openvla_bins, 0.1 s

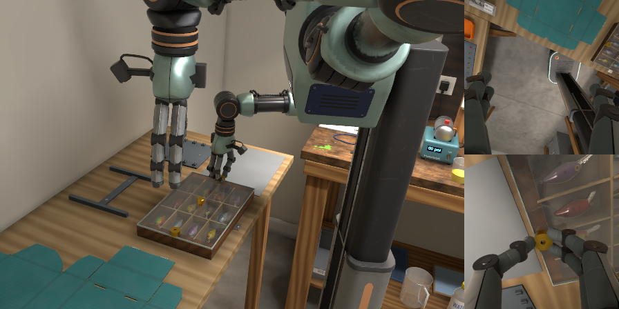R -32 66 1399, -7 88 46, -59 34 -73, 14, tips 0 -16 144, 12 15 146, -12 15 146. L -84 -5 651, -7 88 46, 3 -46 89, 126, tips 0 75 145, 12 -74 147, -12 -74 147. Base. Camera 763, 7 -88 -46

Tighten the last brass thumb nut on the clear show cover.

127 128 127 126 165 148 1 128 128 128 128 128 128 128 128 128 128 128 128 128 128 128 255 128 128 128 128 128 128 128 128 128 128 128 128
